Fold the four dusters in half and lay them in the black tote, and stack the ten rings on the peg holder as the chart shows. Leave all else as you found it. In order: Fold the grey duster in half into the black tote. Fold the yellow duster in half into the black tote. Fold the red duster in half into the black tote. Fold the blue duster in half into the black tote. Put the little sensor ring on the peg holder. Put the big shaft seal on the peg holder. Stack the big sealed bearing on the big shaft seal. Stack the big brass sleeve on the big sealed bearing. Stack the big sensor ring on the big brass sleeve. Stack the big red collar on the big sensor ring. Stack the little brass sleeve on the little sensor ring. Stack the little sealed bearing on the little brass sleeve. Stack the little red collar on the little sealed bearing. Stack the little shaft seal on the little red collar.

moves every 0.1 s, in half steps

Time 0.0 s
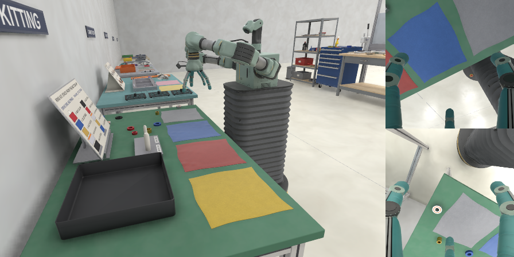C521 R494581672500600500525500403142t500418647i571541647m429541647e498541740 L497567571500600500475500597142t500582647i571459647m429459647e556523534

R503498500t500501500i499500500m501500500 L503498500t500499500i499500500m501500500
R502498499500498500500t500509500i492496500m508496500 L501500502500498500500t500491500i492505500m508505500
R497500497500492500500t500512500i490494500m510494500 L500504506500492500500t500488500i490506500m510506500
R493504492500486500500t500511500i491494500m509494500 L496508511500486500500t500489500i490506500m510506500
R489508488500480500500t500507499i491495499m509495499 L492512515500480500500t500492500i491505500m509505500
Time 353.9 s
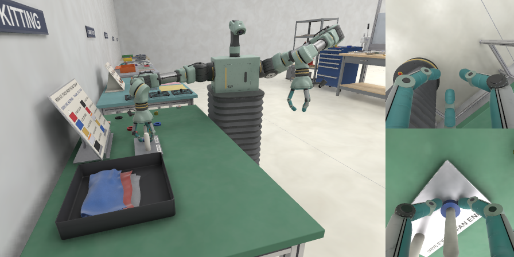C521 R434616512500600500589500545035t500476646i522513646m477514646e423559582 L623588520501598483506483402038t500527646i523487646m477487646e674510573

Rt500480500i517509500m484509500
Rt500479499i518510500m482510500
Rt500483499i515509500m484509500
Rt500498500i510506500m489506500
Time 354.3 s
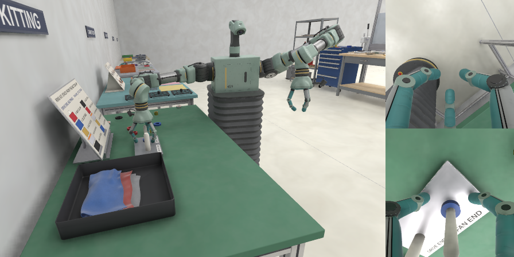C521 R434616512500600500589500545077t500453645i539522646m459524646e423559582 L622588520501598483506483402038t500527646i523487646m477487646e674510573

R504498502t500505501
Rm497501501
R504494502i501501501m500500501
R503490503i498500501m502499501
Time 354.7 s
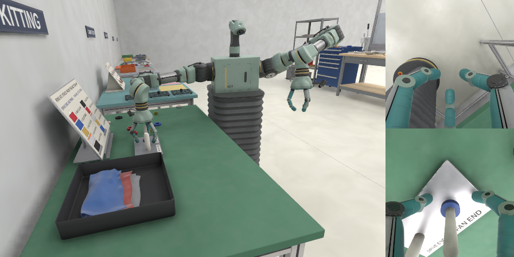C521 R435615512500600500589500545078t500459647i543525646m456525646e423559582 L622588520501598483506483402038t500527646i523487646m477487646e674510573

R501486502i494497501m503498501
R501482502i493496500m507496500
R501478502m507496500
R503470503i497498500
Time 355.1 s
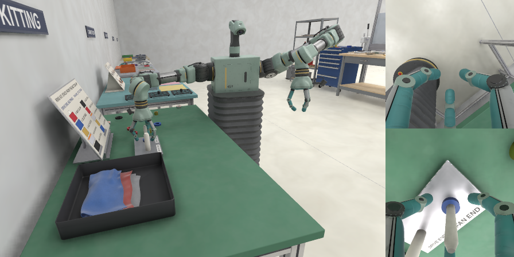C521 R434613512500600500589500545068t500459647i536521646m463521647e423558582 L622588520501598483506483402038t500527646i523487646m477487646e674510573

R503462503
R501456502i499499500
R501450502
R503444503
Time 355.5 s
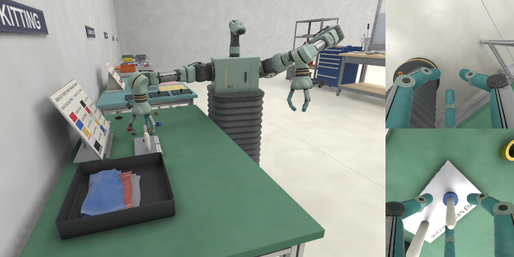C521 R434605512500600500589500545066t500459647i535520647m464520647e423556581 L622588520501598483506483402038t500527646i523487646m477487646e674510573

R503442503
R501446504
R501450504
R500456506
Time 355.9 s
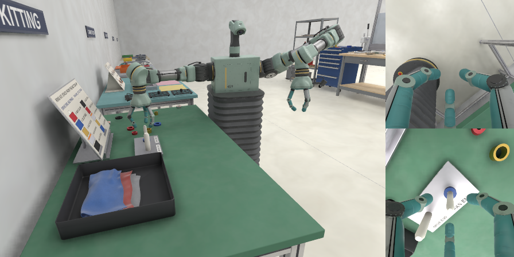C521 R434595512500600500589500545066t500459647i535520647m464520647e423552581 L622588520501598483506483402038t500527646i523487646m477487646e674510573

R498462507
R497470508
R498476510
R499484508
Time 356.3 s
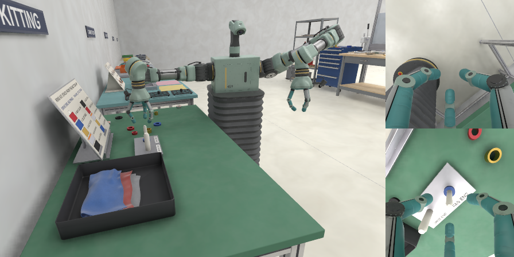C521 R434590513500600500589500545066t500459647i535520647m464520647e423550581 L622588520501598483506483402038t500527646i523487646m477487646e674510573

R500488506
hold
hold
hold
R498496513
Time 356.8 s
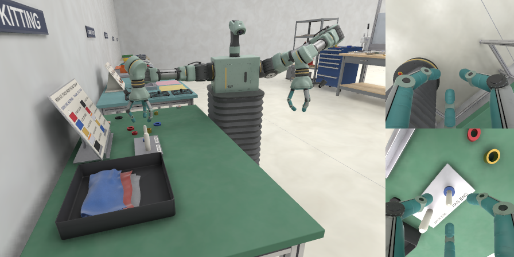C521 R433590514500600500589500545066t500459647i535520647m464520647e423549581 L622588520501598483506483402038t500527646i523487646m477487646e674510573

R493496522
R483496536499502498500
R477494547499504498500
R469494562500506500500
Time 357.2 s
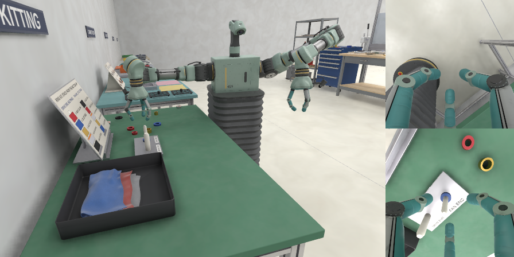C521 R430589520500600499590500544066t500459647i535520647m464520647e421550587 L622588520501599483506483402038t500527646i523487646m477487646e674510573

R464492571500508500500
R461494577500508500500
R461494577500508500500
R461494577500508500500
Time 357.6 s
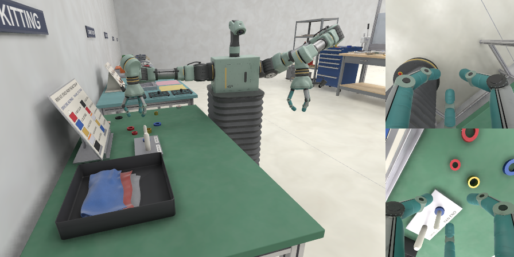C521 R422589534500600499592500539066t500459647i535520647m464520647e417551600 L622588520501598483506483402038t500527646i523487646m477487646e674510573

R461492577500508500500
R459494578502508499500
R459498578502506499500
R459502578500508500500
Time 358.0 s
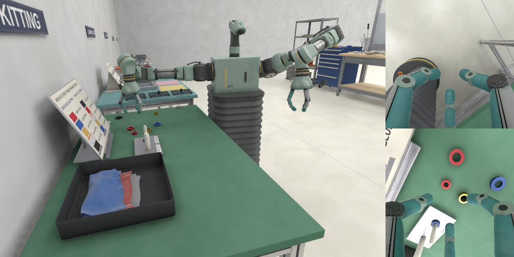C521 R414589548501600499594500535066t500459647i535520647m464520647e415553613 L622588520501598483507483402038t500527646i523487646m477487646e674510573

R459502578500508500500
R459504578500508500500e504496571
R459506578501508502500e506490571
R458508579501508502500e509486574
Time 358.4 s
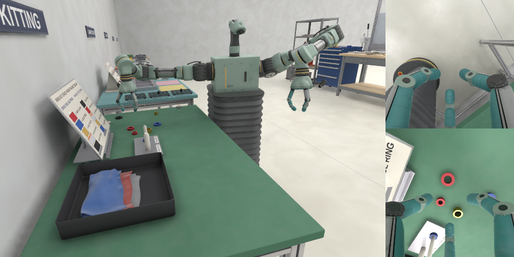C521 R406590562500600499596500529066t500459647i535520647m464520647e415552628 L622588520501598483506483402038t500527646i523487646m477487646e674510573

R458508579500510500500e511488570
R458506579500510500500e512492566
R458506579500510500500e513500560
R459508581500508500500e516500561
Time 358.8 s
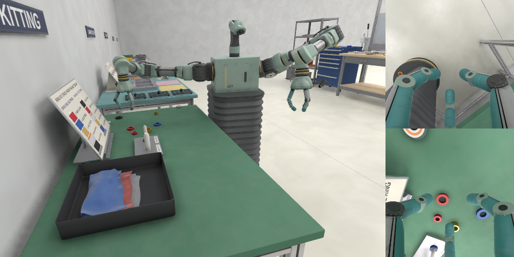C521 R398592577500600499597500524066t500459647i535520647m464520647e417551641 L622588520501598483507483402038t500527646i523487646m477487646e674510573

R459508578500508500500e516500555
R459510575500508500500
R460512572501510502500
R460512567501510502500
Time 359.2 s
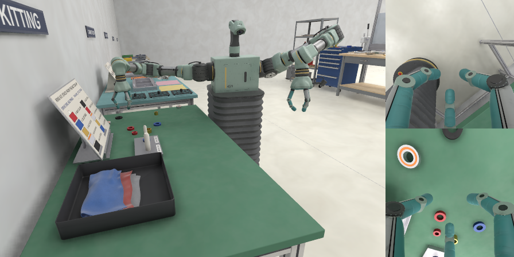C521 R390595591500600499598500518066t500459647i535520647m464520647e421551651 L622588520501598483506483402038t500527646i523487646m477487646e674510573

R460514561500508500500
R462516557500508500500
R462518554500508500500
R462518551501510502500e507514518
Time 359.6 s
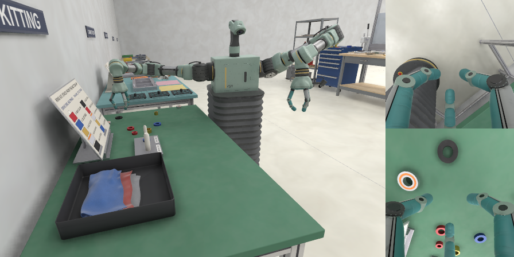C521 R382598601501600499599499513066t500459647i535520647m464520647e423551657 L622588520501598483506483402038t500527646i523487646m477487646e674510573

R461518550501510502500
R461518550500508500500
R463518548500508500500
R466518546498508501500
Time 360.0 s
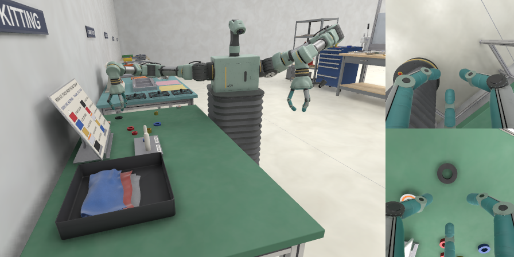C521 R375602610501600500600499507066t500459647i535520647m464520647e424553659 L622588520501598483506483402038t500527646i523487646m477487646e674510573

R470520542
R473522536500504500500
R477522531501504502500
R483522523
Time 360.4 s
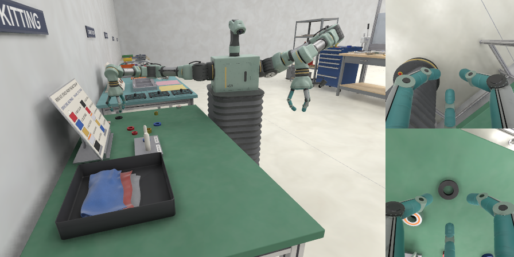C521 R370607616501600500600499504066t500459647i535520647m464520647e424555660 L622588520501598483506483402038t500527646i523487646m477487646e674510573

R489518518
R495514512
R497508508
R500504506
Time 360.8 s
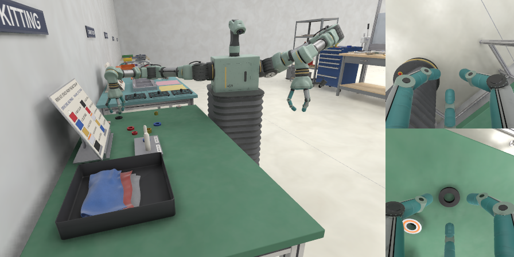C521 R368610618500600500600500504066t500459647i535520647m464520647e425556660 L622588520501598483506483402038t500527646i523487646m477487646e674510573

R500500503
hold
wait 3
R503498503
R503502503
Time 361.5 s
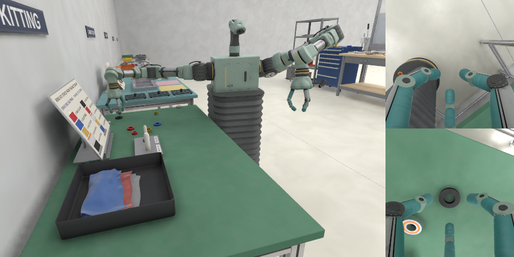C521 R368610618500600500600500504066t500459647i535520647m464520647e424556660 L622588520501598483506483402038t500527646i523487646m477487646e674510573

R501506502
R500510503
R500512503e500518497
R500514503
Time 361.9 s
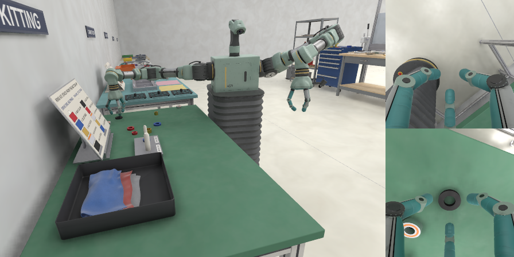C521 R368613618500600500600500504066t500459647i535520647m464520647e424558660 L622588520501598483506483402038t500527646i523487646m477487646e674510573

R500516503
R500516503
R501516502
R501514502
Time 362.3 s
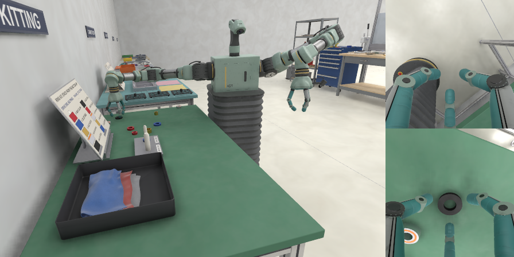C521 R368616618500600500600500504066t500459647i535520647m464520647e425561660 L622588520501598483506483402038t500527646i523487646m477487646e674510573

R501512502
R501508504
R501506504
R501504502
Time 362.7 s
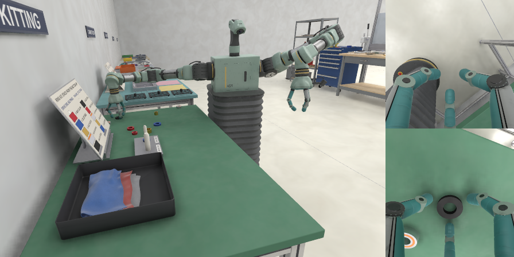C521 R368618618500600500600500504066t500459647i535520647m464520647e425562660 L622588520501598483506483402038t500527646i523487646m477487646e674510573

R501504502
R501502502
R501500502
R501500502
Rm501500500
hold
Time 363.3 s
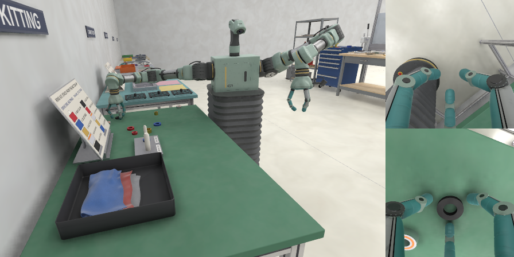C521 R368619618500600500600500504066t500459647i535520646m464520647e425562659 L623588520501598483507483402038t500527646i523487646m477487646e674510573

hold
Rt500505500i496498500m505497500
hold
Rt500505500
Rt500505500i496498500m505497500
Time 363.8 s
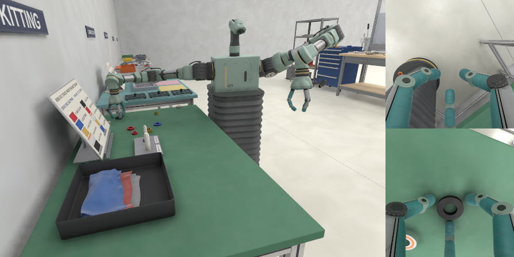C521 R368619618500600500600500504059t500464647i533519647m467519647e425562659 L623588520501598483507483402038t500527646i523487646m477487646e674510573

Rt500505500i496498500
Rt500505500i496498500m505497500
Rt500505500i496498500m505497500
Rt500505500i496498500
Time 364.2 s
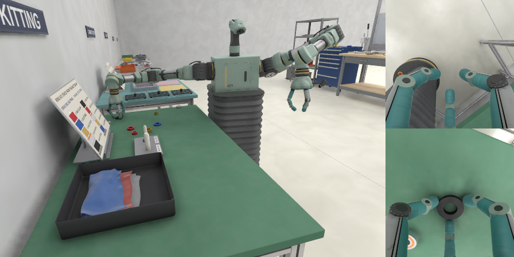C521 R368619618500600499600500504050t500470647i529517646m469518647e425562659 L623588520501599483507483402038t500527646i523487646m477487646e674510573

Rt500505500i496498500m505497499
Rt500500499i500499500m506497499
Rt500499500i501500500m505497500
Rt500503499i498498499m502499499
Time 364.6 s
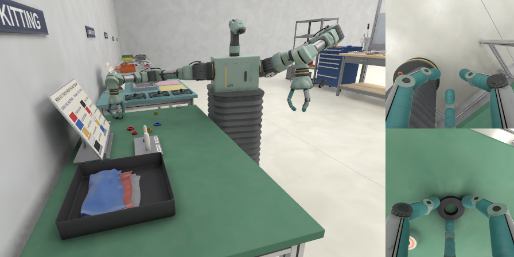C521 R368619618500600500600500504045t500472646i527516646m473516647e425562659 L622588520501598483506483402038t500527646i523487646m477487646e674510573

Rt500507499i493496498m506496498
Rt500510497i489493496m510494496
Rt500509497i488493496m512493496
Rt500509497i489493496
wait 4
R503498503
R503496503
R503494503
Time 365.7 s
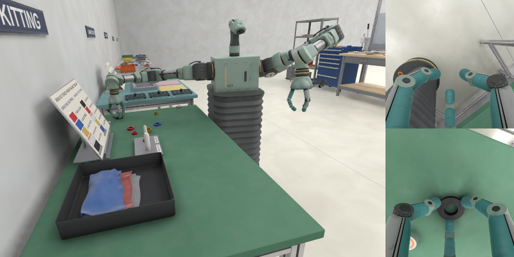C521 R368619618500600500600500504041t500474646i526515646m474515646e425562659 L622588520501598483506483402038t500527646i523487646m477487646e674510573

R503490503
R501486502
R501482502
R500480500
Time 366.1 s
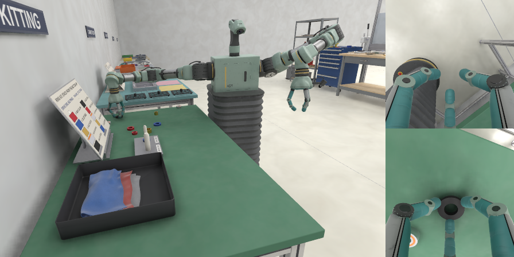C521 R368617618500600500600500503041t500474646i526515646m474515646e425561660 L622588520501598483506483402038t500527646i523487646m477487646e674510573

R501480502
R501480502
R501482502
R501484502
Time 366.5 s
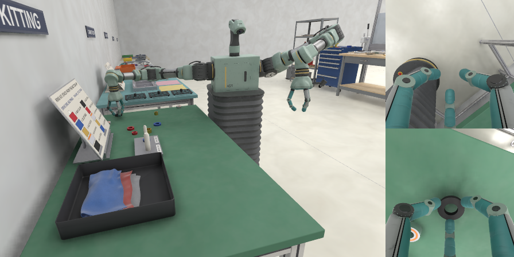C521 R367614618500600500600500504041t500474646i526515646m474515646e424559660 L622588520501598483507483402038t500527646i523487646m477487646e674510573

R501488502
hold
R503494503
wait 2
Ri489495496m511494496
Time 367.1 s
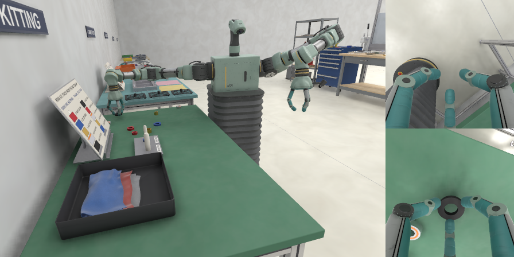C521 R368613618500600500600500504041t500474646i526515646m474515646e424558660 L622588520501598483506483402038t500527646i523487646m477487646e674510573

R503496500
R506492495
R511486491500498500500
R517478486
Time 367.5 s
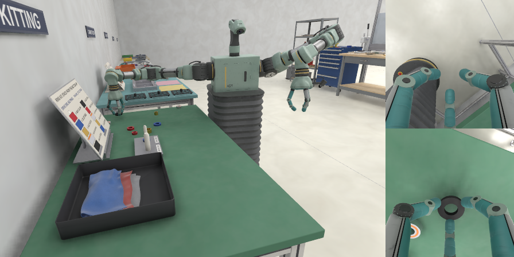C521 R368613617500600500600500504041t500474646i526516646m474515646e424558660 L622588520501598483506483402038t500527646i523487646m477487646e674510573

R523472480500496500500
R529466472500494500500
R534460465500494500500e496488495
R537458460500494500500e498490491
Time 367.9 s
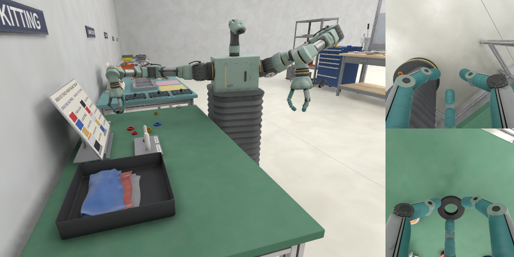C521 R373607612500600500600500507041t500474646i526516646m474515646e424555660 L622588520501598483507483402038t500527646i523487646m477487646e674510573

R540460455499494498500
R540460449499494498500
R544466443500492500500
R547468438500492500500
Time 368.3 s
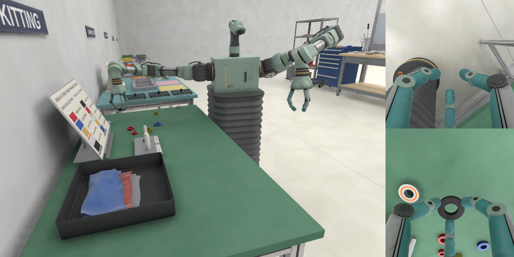C521 R380600603500600500599500511041t500474646i526516646m474515646e423553657 L622588520501598483507483402038t500527646i523487646m477487646e674510573

R548470434500494500500
R549470431500494500500e483498459
R550470430499494498500
R550470430499494498500
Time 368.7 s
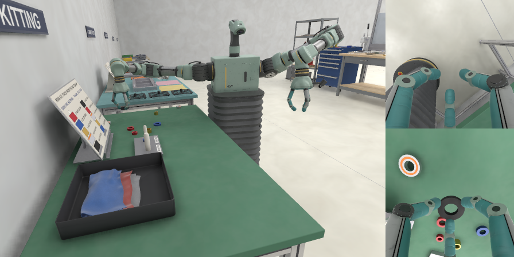C521 R389595590500600500599500516041t500474646i526516646m474515646e420552651 L622588520501598483506483402038t500527646i523487646m477487646e674510573

R549470431500494500500
R550472430500492500500
R550476427500492500500
R548480424499494498500
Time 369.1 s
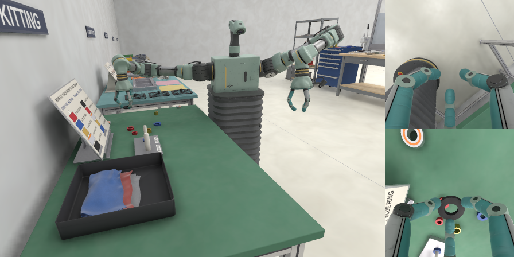C521 R398591576500600500598500520041t500474646i526516646m474515646e418550641 L622588520501599483506483402038t500527646i523487646m477487646e674510573

R546482422500494500500
R547486420500494500500e487508421
R545488418500494500500
R545490415499494498500
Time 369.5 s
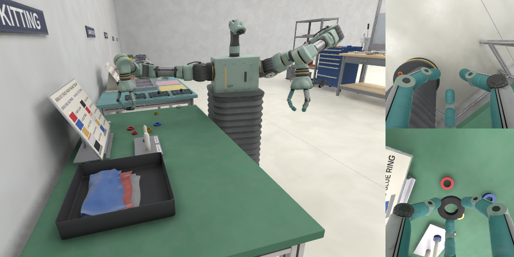C521 R406588561500600501597500524041t500474646i526516646m474515646e415550627 L622588520501598483506483402038t500527646i523487646m477487646e674510573

R545490415499494498500m511495497
R545490415498494501500
R544490417498494501500
R544488417498494501500
